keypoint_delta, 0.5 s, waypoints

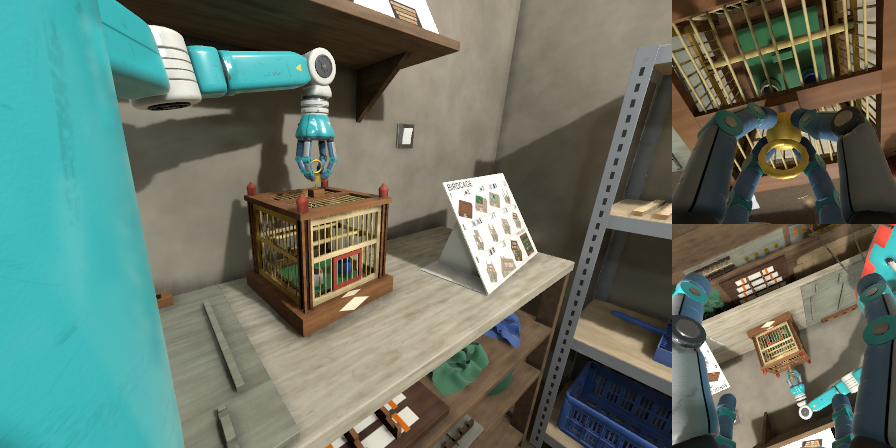R 355 -81 -92, -48 77 42, -71 -62 33, 126, tips 0 -73 123, 72 0 123, 0 72 123, -72 0 123. L -47 59 617, -1 100 1, 35 0 94, 21, tips 0 16 122, 16 0 123, 0 -18 123, -18 0 123. Base. Head 55 16. Camera 353, 0 28 96, 100 0 0

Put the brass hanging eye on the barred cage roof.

Rt500500500m500500500 L501507499492501488502501516t499492496i484494492m496522487r522495488 B500500500
